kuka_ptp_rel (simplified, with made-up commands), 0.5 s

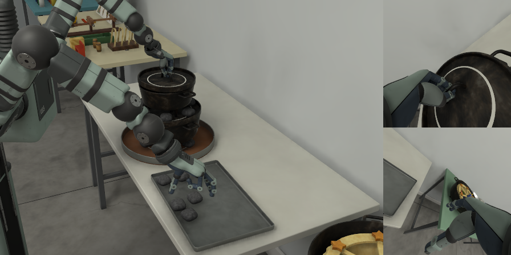R joints 145 24 4 103 11 -4 -23, 572 -294 1024, 0 -1 -100, 100 0 0, 81, tips 12 -10 103, 20 89 105, 5 89 105, -9 34 56. L joints 160 24 -16 116 27 2 10, 455 464 1037, 0 0 -100, -66 -75 0, 0, tips 13 -37 103, 20 -44 105, 5 -40 104, -8 -36 46. Torso joints 757. Base. Camera 594 -1208 1675, -2 89 -46, 100 2 0

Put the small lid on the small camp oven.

R: PTP_REL {A1 -0.31, A2 -0.35, A3 0.28, A4 -0.37, A5 0.16, A6 -0.18, A7 0.27}
R: GRIP(80.2)
L: PTP_REL {A1 -2.36, A2 0.92, A3 0.07, A4 -0.46, A5 -0.70, A6 1.86, A7 -0.16}
